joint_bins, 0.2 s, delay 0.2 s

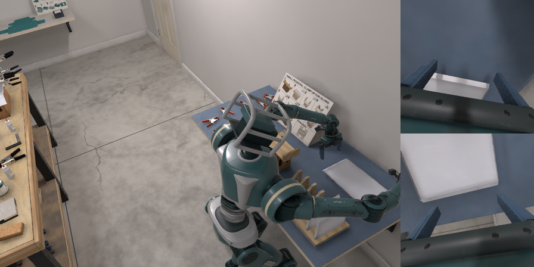R joints 84 33 -96 46 -78 77 -79, 613 -302 847, 1 17 -98, 100 -1 1, 110. L joints 94 9 -122 46 -56 65 -60, 610 88 846, 0 -16 -99, 100 1 0, 110. Torso joints 361. Base. Camera -464 -793 2163, 26 71 -65, 89 -44 -12

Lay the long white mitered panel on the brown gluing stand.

125 130 128 132 127 124 128 255 125 125 127 128 127 125 131 255 128 128 128 128
